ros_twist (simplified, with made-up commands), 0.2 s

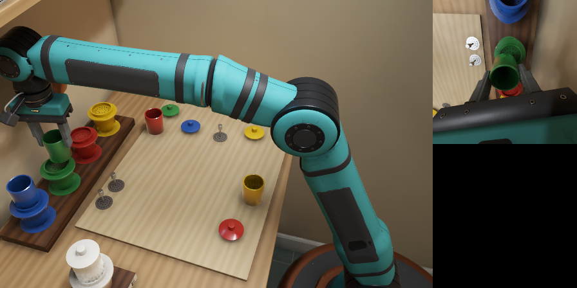R 796 330 167, 0 0 -100, 87 50 -1, 51. Camera 125 653 768, 41 -60 -69, -83 -56 0

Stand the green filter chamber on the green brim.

twist: {linear: {x: 0.020, y: 0.031, z: -0.032}, angular: {x: 0.00, y: 0.00, z: 0.00}}
gripper: {position: 0.045}
